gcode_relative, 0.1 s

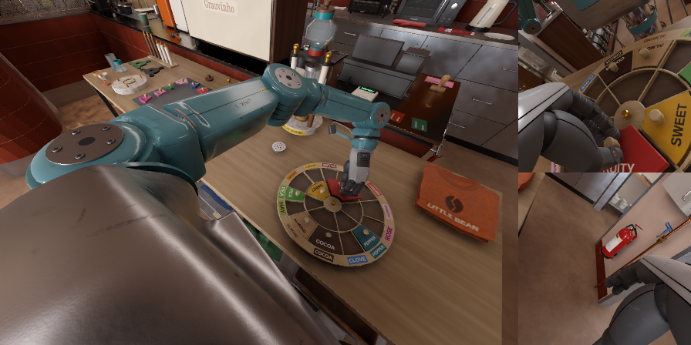R 328 -460 202, 0 0 -100, 94 -34 0, 96, tips 15 -12 123, 21 106 124, 4 106 125. L 517 129 56, 0 0 -100, 69 72 0, 7, tips 16 -35 124, 24 -57 125, 6 -56 125. Base. Head 52 52. Camera 113 59 521, 39 49 -78, 78 -62 0

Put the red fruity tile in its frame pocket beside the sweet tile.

T2 G91 G1 X-0.9 Y0.4 Z-1.3 A0.0 B0.0 C-1.0 S0.0
